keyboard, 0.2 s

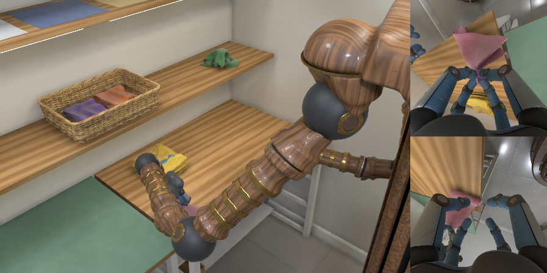R 122 1082 1169, -55 82 -16, 14 -10 -99, 60, tips 0 -40 179, 40 0 179, 0 39 178, -40 0 179. L -130 1050 1127, 30 90 31, -33 40 -85, 8, tips 0 14 175, 13 -3 174, 1 -14 174, -14 0 174. Base. Camera 1196, -2 55 83, 100 3 0

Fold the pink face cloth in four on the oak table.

L> d6 f1 w4 i1 q1 l1 x8
